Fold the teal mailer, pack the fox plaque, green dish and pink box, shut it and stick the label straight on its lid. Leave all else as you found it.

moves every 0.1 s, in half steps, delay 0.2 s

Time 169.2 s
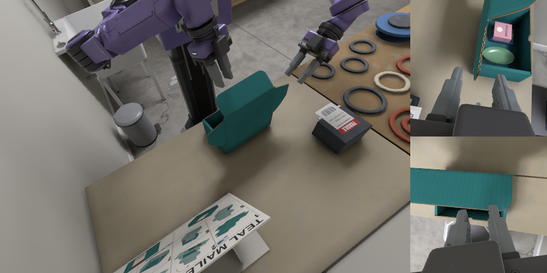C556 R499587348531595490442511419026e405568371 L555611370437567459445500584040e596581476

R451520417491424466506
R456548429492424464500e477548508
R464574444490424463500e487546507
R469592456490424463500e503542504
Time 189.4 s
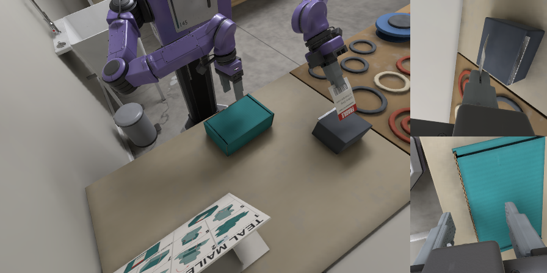C556 R508627377512598483553479418066e420589372 L587613359539564434467576555000e595580473

hold
R498500495501500498480 L494500499
R491498466505502491500 L466500500e495508488
R481498431509504484460 L429500501e489508474
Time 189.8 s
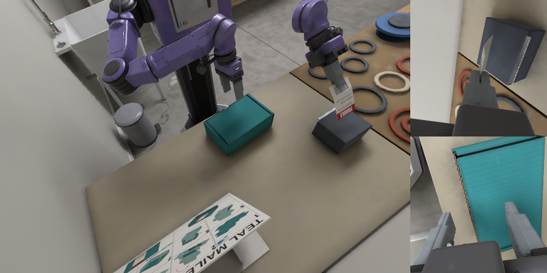C556 R508627376512598483553479418066e420589372 L587613359539565434467576555000e595580473

R471498394513506475471 L392502499500498500500e478510452
R465498370516506470475e428536516 L368502497e470506438
R462498359518506467500e436532518 L357502496500496500500e462506427
R462498359518506467500e451524515 L358502499e454504421
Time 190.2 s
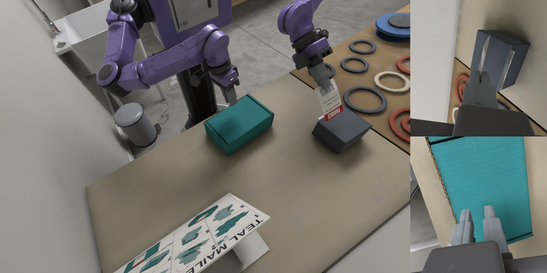C556 R504627360524597490548479415000e410594373 L571613359539564434467576555000e592582466

R467496371516506470500e462502507 L360502499500496500500e444504418
R472496392512506473500e472486501 L359502501e436504416
R483494430508504481500 L357500500500498500500e428502418
R491496466 L357502500500498500500e418504420
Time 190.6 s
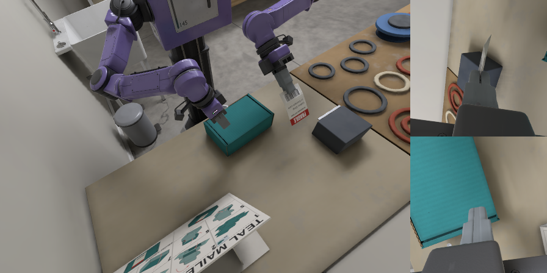C556 R498626337541591499542480411000e403596375 L545614358541564435465576554000e583583452

L357502500500496500500e408500421
L361502500e399498425
L373500500e403500439
L391500500e414502454
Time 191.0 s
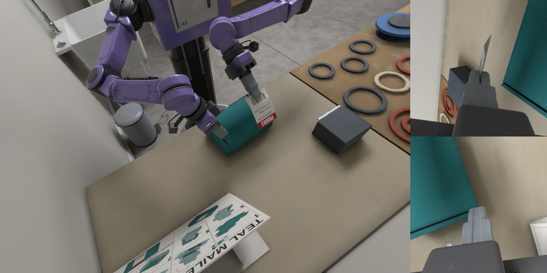C556 R497626333545589500540480411000e402595375 L519614358542564436464577554000e567583438

L431500502500500500500e444500472
L470500502
hold
hold
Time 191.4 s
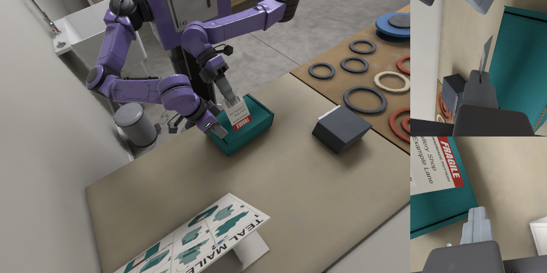C556 R497626333545589500540480411000e402595375 L505614358543564436464577553000e556583431

hold
R503500504 L500520500500498500500
R508500506 L499538502
R519500515 L498544504
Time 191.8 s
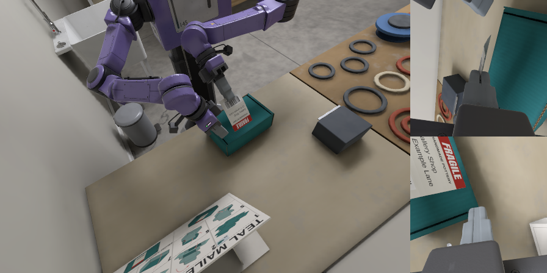C556 R497626333545589500540480411000e402595375 L505615358543564436464577553000e556583432

R532502521 L499536506e497516501
R547508532 L492534514e495522502
R556514539 L486538522
R565522544 L481546526
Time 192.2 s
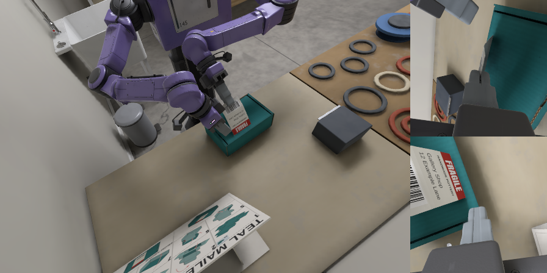C556 R502627336545589500540480411000e405595374 L504622359543564437464577553000e555586432

R565532544e543516500 L481552526
R555540537e537522504 L486554522
R539548528e526526507 L490550515
R521550516e514524508 L493542510
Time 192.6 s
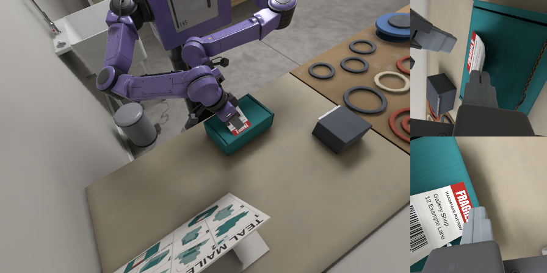C556 R513632344545589500540480411000e412597374 L501631363543564437464577553000e554589432

R508546506e505522507 L494530506
R500530500 L498516504
R498516499
hold
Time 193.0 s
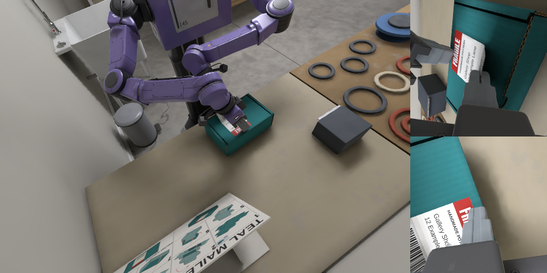C556 R516639346545589500540479411000e414601376 L501637364544564437464577553000e553592432

hold
L499498502502500501516
L498494504502498501518
L493490510
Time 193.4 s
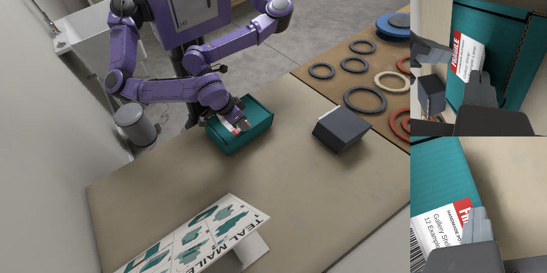C556 R516639346546589499540479411000e413601376 L501637365544564437464577553007e553592432

L488490518
L480492528505500503500e497506501
R500510500 L475488539510500507504e497506501
R500498500 L482476547520500513500e512498504
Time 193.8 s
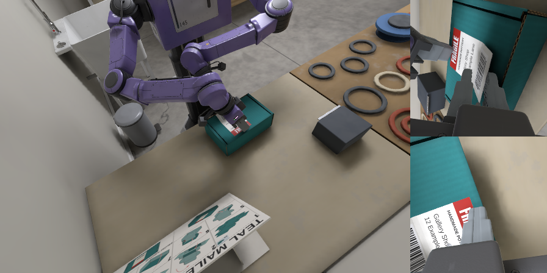C556 R516639346546589499540479411000e413601376 L499635368544565437463576553018e553592432

R497486501 L503462549526500519518e529486509
R490484515 L535450553533500522500e559476521
R481488526 L564446559537500524525e583472536
R484510525 L586450564537500524500e595476551
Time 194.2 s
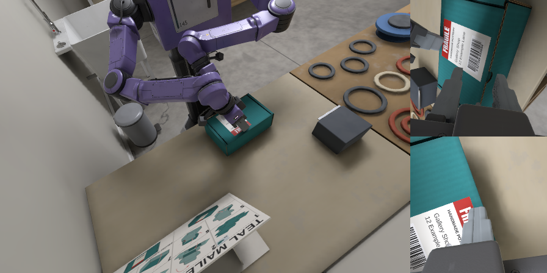C556 R515637346545589500540480411000e413600375 L498630376536577448456564564040e557591434

R491522513 L596458563537500524528e598478562
R498510504 L598470559539498525500e594488571
R498488504 L591480554537498524500
R490484515 L562488538527498517500
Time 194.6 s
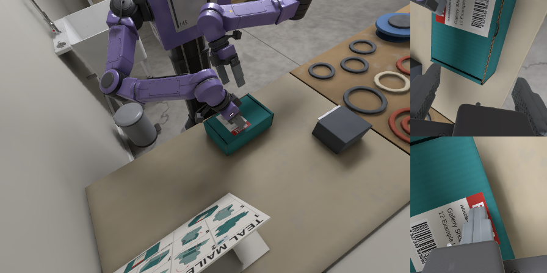C556 R513639350545589499540479411000e410601376 L514622388523591466448541575094e574587444

R480492528
R481512526
R488524514e489514508 L500498500
R498510504e500510504 L501500498500500500500
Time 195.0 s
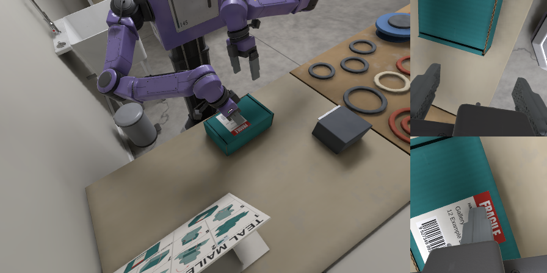C556 R511638353545589499540479411000e406600376 L521620393516596477445527579094e581586450

R501488503
R492482514
R481490526
R482510525
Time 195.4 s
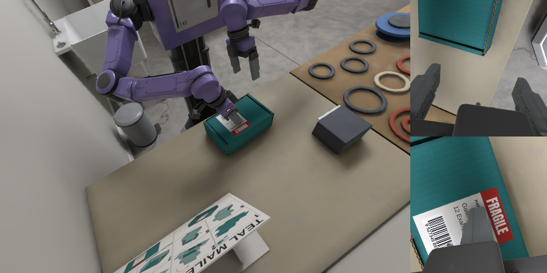C556 R510638354545589500540479411000e405601376 L522620392515596478445527579094e581586450

R490524515
R498510504e498508504
R499488502
R490484515
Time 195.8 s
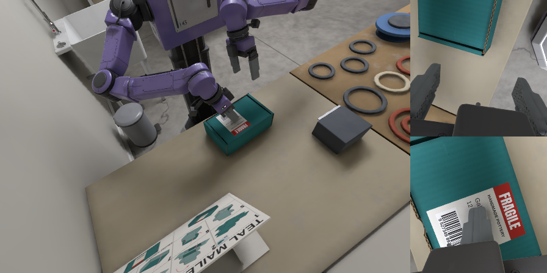C556 R508639358545589499540479411000e402601377 L521620392516596477445527579094e581586450

R481490526
R482512525
R491522513e489512508
R498510504e498508504
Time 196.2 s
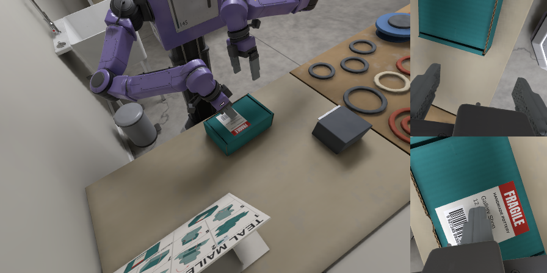C556 R506638361545589499540479411000e399600378 L521620392516596477445527579094e581586450

R501486503e498498499
R491484516e491494500
R482490529e479496505
R481510526
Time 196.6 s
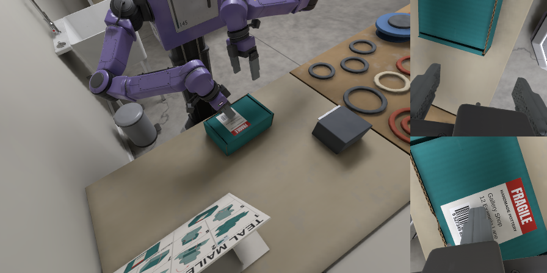C556 R505638362545589500540480411000e399601378 L522620392515596478445527579094e581586450

R491526513
R498526504
hold
hold
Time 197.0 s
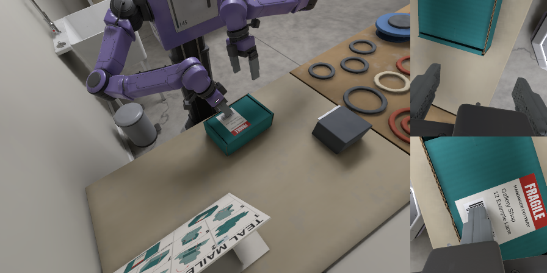C556 R503640365545589499540479411000e396601379 L521620392516596477445528579094e581586450

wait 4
L502502496
hold
hold
hold
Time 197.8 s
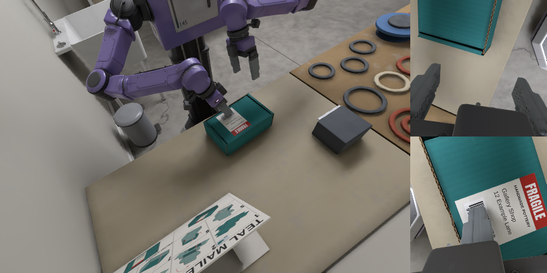C556 R503640365545589499540479411000e396601379 L521620392516596477445528579094e581586450

R500496500
R499478497501500503519
R492446494e500478491
R482416488500500500540e491468491
R462402477498500499537e476458494
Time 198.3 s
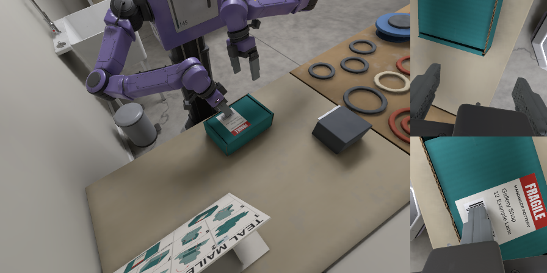C556 R503638365545590500540480411014e396599378 L522621392516596478445527579094e581586450

R445404463500500500540e462452498
R427422450500500500538e451458508 L500500500
R420442446e447466515
R441468462
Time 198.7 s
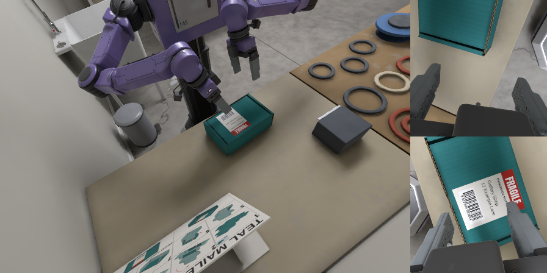C556 R495621360545589499540479411093e390592378 L522620392516596477445527579094e581586450

R471486482
hold
R501500498
hold
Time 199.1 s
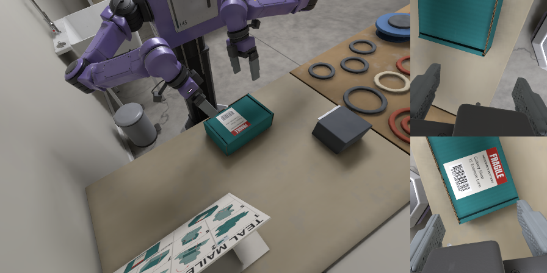C556 R486615354545589499540479411094e385589380 L521620392516596477445527579094e581586450

hold
hold
hold
hold
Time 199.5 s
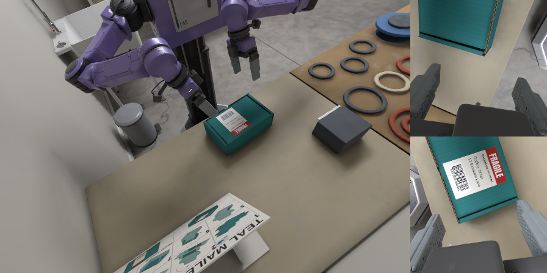C556 R486615354545589499540479411094e385589380 L522620392516596477445527579094e581586450

hold
hold
hold
hold
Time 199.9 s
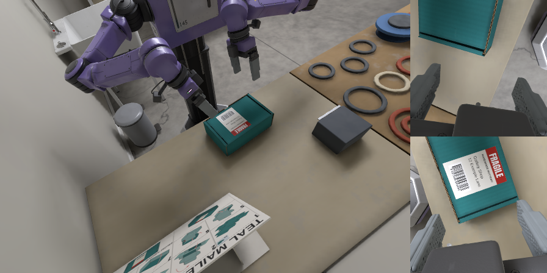C556 R486616354545589499540479411094e385589380 L522620392516596477445527579094e581586450

hold
hold
hold
hold
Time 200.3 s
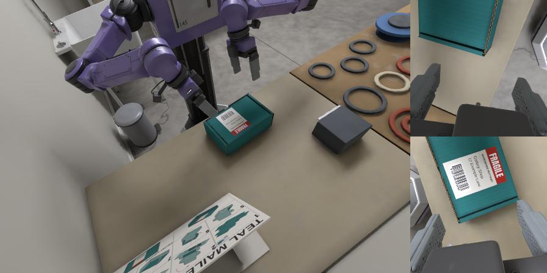C556 R486616354545589499540479411094e385589380 L522620392516596477445527579094e581586450

hold
hold
hold
hold
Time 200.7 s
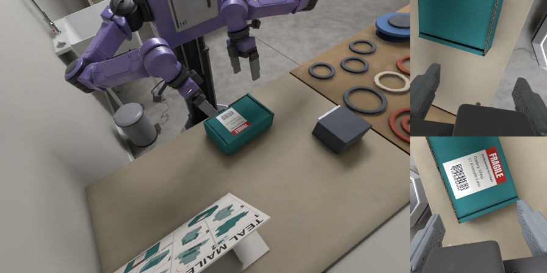C556 R486616354545589499540479411094e385589380 L522620392516596477445527579094e581586450

done
